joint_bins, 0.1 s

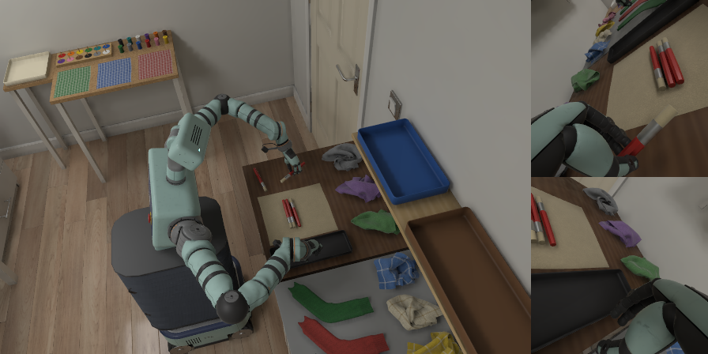R joints 79 100 -70 125 90 -46 39, 500 -287 853, 0 -1 -100, 88 47 0, 28, tips 12 19 105, 18 60 106, 4 60 105. L joints 75 68 -60 106 102 -58 10, 553 152 814, 0 0 -100, -52 85 0, 9, tips 13 -27 104, 18 -48 106, 4 -49 105. Torso joints 135. Base. Camera 284 -1055 2262, 8 64 -76, 97 -22 -9

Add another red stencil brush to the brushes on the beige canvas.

128 128 128 128 128 128 128 89 128 128 128 128 128 128 128 128 128 132 124 124 136 109 124 163 0 128 128 128 128 128 128 128 128 128 128 128 128 128
